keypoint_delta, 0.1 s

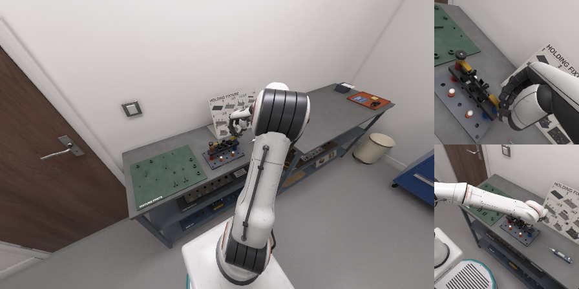R 120 590 694, -1 100 -3, -74 1 67, 18, tips 21 45 176, 34 83 177, 8 84 177, -14 57 87, -30 57 78. Base. Head -28 45. Camera 745, 0 70 71, 100 0 0

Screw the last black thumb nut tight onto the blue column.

R500499497483500510517499499t503529490i497487495m499486494r500501496l500501497 B500500500 E500500
